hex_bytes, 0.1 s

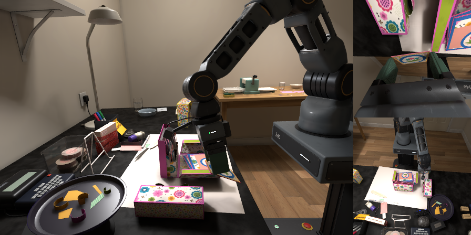R 88 247 435, 20 97 -15, -3 15 99, 76. Camera 352, -1 28 96, 100 4 0

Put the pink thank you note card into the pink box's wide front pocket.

8208557A48398E4805419
